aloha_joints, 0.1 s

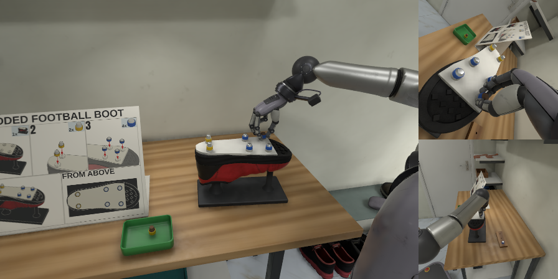R joints 147 78 41 106 -62 -62 -29, 461 -261 184, -1 0 -100, 66 75 -1, 10, tips 14 29 104, 20 51 106, 5 52 105, -8 35 47. Torso joints 710. Base. Camera 101 303 510, 64 -61 -47, -70 -72 0
[2.560, 1.366, 0.719, 1.844, -1.074, -1.075, -0.512, 0.12, 0.014, 0.029, 0.104, 0.020, 0.051, 0.106, 0.005, 0.052, 0.105, -0.008, 0.035, 0.047, 0.710, 0.000, 0.000, 0.000]

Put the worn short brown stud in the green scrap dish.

[2.367, 1.189, 0.803, 1.578, -0.709, -1.302, -1.209, 0.00, 0.011, 0.040, 0.100, 0.019, 0.044, 0.104, 0.005, 0.045, 0.102, -0.008, 0.036, 0.046, 0.710, 0.000, 0.000, 0.000]
